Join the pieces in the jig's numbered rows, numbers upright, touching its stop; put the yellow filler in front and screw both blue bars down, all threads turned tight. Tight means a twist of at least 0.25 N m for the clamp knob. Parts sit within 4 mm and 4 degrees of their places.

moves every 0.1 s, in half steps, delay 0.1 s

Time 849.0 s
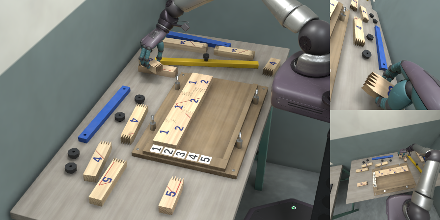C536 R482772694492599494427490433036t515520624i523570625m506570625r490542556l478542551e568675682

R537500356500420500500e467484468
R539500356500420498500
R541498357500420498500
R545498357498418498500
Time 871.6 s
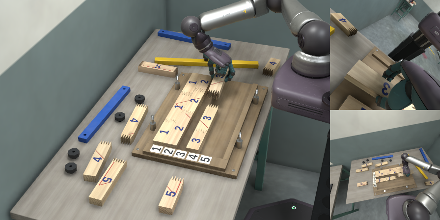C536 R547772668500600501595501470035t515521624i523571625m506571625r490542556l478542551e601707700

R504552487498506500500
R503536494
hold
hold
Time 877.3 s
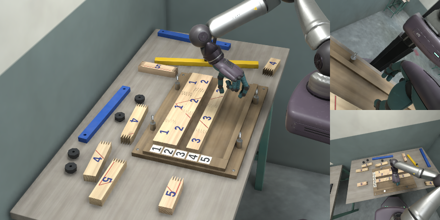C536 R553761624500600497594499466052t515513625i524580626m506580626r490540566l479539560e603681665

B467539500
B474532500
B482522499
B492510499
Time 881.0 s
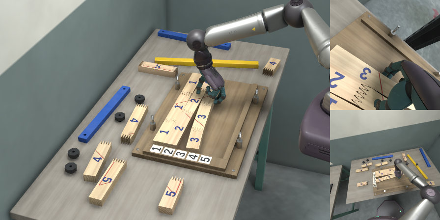C536 R532779647469594512589533468057t515513625i524585626m507585626r490540566l479539560e605694642

R452500373i499493499m499493499
R452498371
R452498373m499492499
R450498370e433508473
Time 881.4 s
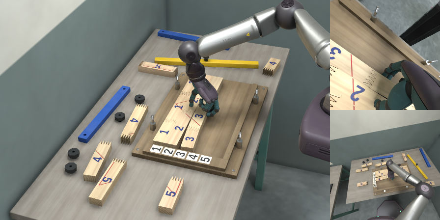C536 R525779627469594512589534468053t515513625i524582625m506582625r490540566l479539560e597694639

R452498373i499494500e434514471
R452498373m500493499
R453498377
R454498383
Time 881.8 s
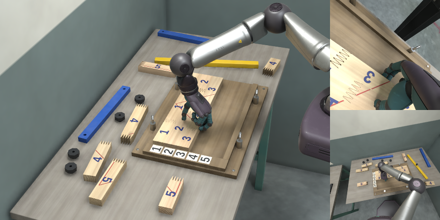C536 R517779605469594512589533469052t515513625i524581625m506581625r490540566l479539560e583695633

R461498403
R471498426
R481498456
Ri500494500
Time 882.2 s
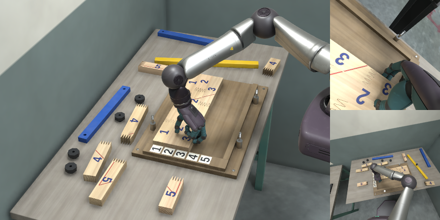C536 R512779590469594512589533469052t515513625i523581625m507581625r490540566l479539560e576696629

hold
hold
hold
R505496497t500496499i499498499m499498499
R513494494i499499499m499499499
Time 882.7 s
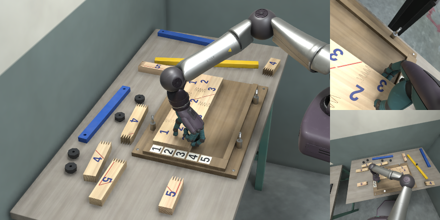C536 R511779588469594512589533469052t515513625i524581626m507580625r490540566l479539560e574696627

R513482494t500497500m499500500
R511468496i499501500m500501500
R502460498500496500500i500504501m500503501
R494462499500488500500m501504500
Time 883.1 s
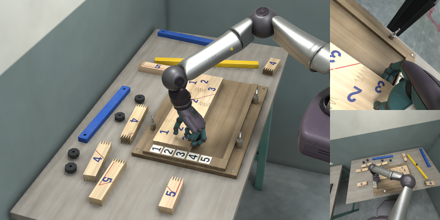C536 R512777587468594512589534468056t515509624i523580625m506580625r490540566l479539560e575694628

R478474496498470498500
R464486494499452496500
R448494494499434492500i500501500
R441498490501422492500
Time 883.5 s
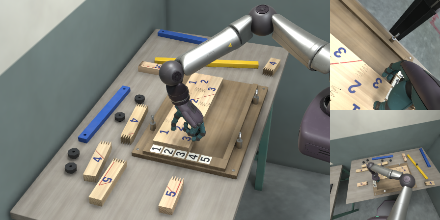C536 R509772586468594507592533480059t515509624i523584626m506584625r490540566l479539560e573692626

R435498489502416490500e435512441
R433498489502414490500
R431498489504414490500
R431498489503412492500
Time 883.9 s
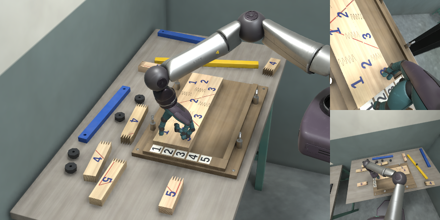C536 R499772585473596494593528522060t515509624i523584626m507584625r490540566l479539560e563694617

R431498487505412493500
R431498487505412493500
R431498487507412495500
R431498487509412495500
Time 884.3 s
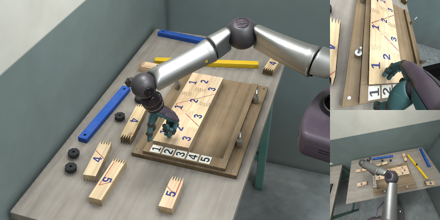C536 R486772582485597484569522569060t515509624i523584626m507584625r490540566l479539560e553693604

R431498487509412497500
R431498487509412497500
R431496487509412497500
R431496487510414500500
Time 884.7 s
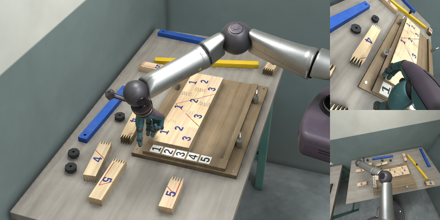C536 R476772580494598483534518592060t515509624i523584626m507584625r490540566l479539560e550693598

R434496485510414502500
R434498483510412504500
R434498485510412504500
R434498485510412504500
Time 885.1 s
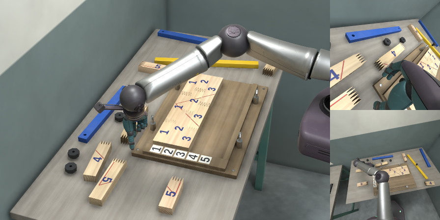C536 R465772578502599487487513598060t515509624i523584626m507584625r490540566l479539560e548692594

R434498485509412506500
R434498483507412507500
R434498483507412507500
R435498485505414509500e504524515
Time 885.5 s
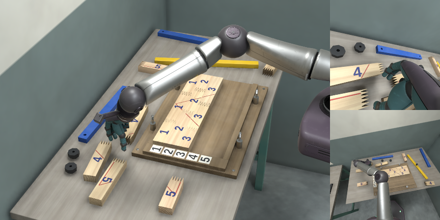C536 R454772575505600494442508581060t515509624i523584626m507584625r490540566l479539560e547692594

R437498486505416509500e504532515
R441504488502420511500
R451520490503434509500
R462540494501448508500
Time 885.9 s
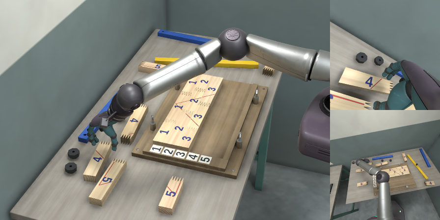C536 R443772573503600500411503545060t515509624i523584626m507584625r490540566l479539560e548696595

R479548495499468506500
R490548498
R498532500
R502516500500498502500
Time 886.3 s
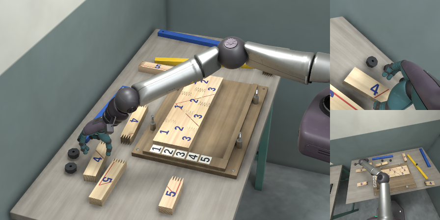C536 R438779572500600500403500523060t515509624i523584626m507584625r490540566l479539560e547704595

hold
hold
hold
hold
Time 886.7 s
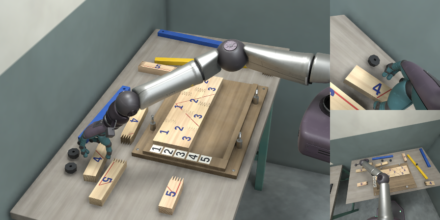C536 R438782572500600500403500523060t515509624i523584626m507584625r490540566l479539560e547705595

hold
R504496503
hold
hold
R504496503
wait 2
R504510501t500505500i500496500m500495501
R504522501
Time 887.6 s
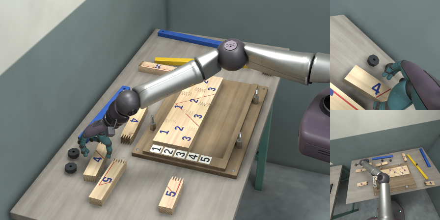C536 R438781572500600500403500523060t515510624i523584626m507584625r490540566l479539560e547705595

R504532501t500505500i500496500m500495500
R502530500t500504500i500495500m500494500
R502520500t500504500i500495500m500494500
Rt500504500i500495500m500495500
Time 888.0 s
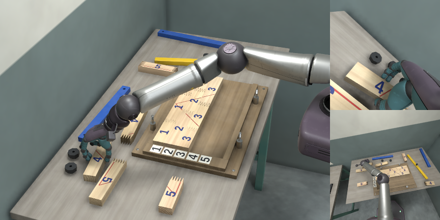C536 R438786572500600500403500523046t515516624i523578626m507576626r490540566l479539560e547707594

Rt500504500i500494500m500494500
Rt500499500i500494500m500494500
Ri500494500m500500499
Rt500508499i500496499m500496499r500501499
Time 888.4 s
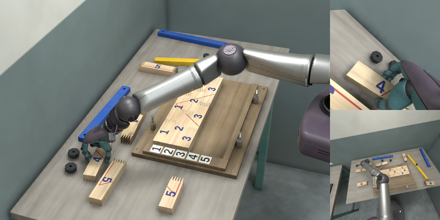C536 R438787572500600500403500523040t515516625i523571626m507571626r490540566l479539560e547708594

Rt501526494i499491497m499490496r500501498l500500498
R504494501t503539487i498484495m499483493r500500497
R504480501t504541485i498481494m499480492r500500497l501500497
R506462501t504541485i498480494r500500497
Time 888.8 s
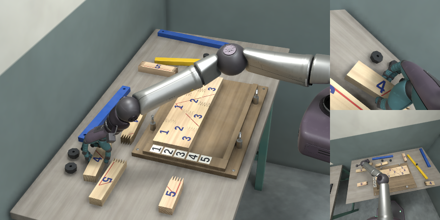C536 R438787572500600500403500523036t515520624i523571625m506571625r490540564l479539558e547708594

R514434502t504540485r500500497l501500497
R529416507r500500497
R560418516498502500500m499479492r500500497l500500498
R593440523498504498500r500500497l500500498e555434584
